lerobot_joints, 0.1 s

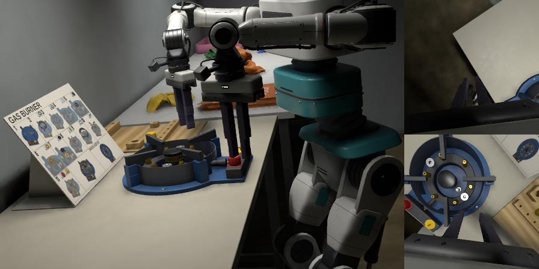R joints 102 41 -103 113 -84 81 63, 413 -151 116, 1 1 -100, 13 -99 -1, 46. L joints 112 69 -105 96 -82 94 -116, 451 408 178, 0 0 -100, 61 -79 0, 21. Torso joints 344. Base. Camera 867 1586 587, -26 -92 -28, -94 31 -14
{"right_j1.pos": 101.6, "right_j2.pos": 40.5, "right_j3.pos": -102.6, "right_j4.pos": 112.6, "right_j5.pos": -83.9, "right_j6.pos": 81.2, "right_j7.pos": 63.3, "right_grip.pos": 36, "left_j1.pos": 111.7, "left_j2.pos": 68.6, "left_j3.pos": -105.3, "left_j4.pos": 95.6, "left_j5.pos": -81.8, "left_j6.pos": 94.2, "left_j7.pos": -116.4, "left_grip.pos": 16, "t1.pos": 344.4, "forward.pos": 0.0, "left.pos": 0.0, "turn_left.pos": 0.0}

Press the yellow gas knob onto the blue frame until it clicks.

{"right_j1.pos": 100.6, "right_j2.pos": 48.3, "right_j3.pos": -104.1, "right_j4.pos": 112.2, "right_j5.pos": -86.1, "right_j6.pos": 81.3, "right_j7.pos": 60.5, "right_grip.pos": 36, "left_j1.pos": 111.7, "left_j2.pos": 68.6, "left_j3.pos": -105.3, "left_j4.pos": 95.7, "left_j5.pos": -81.9, "left_j6.pos": 94.2, "left_j7.pos": -116.3, "left_grip.pos": 16, "t1.pos": 344.4, "forward.pos": 0.0, "left.pos": -0.1, "turn_left.pos": 0.0}
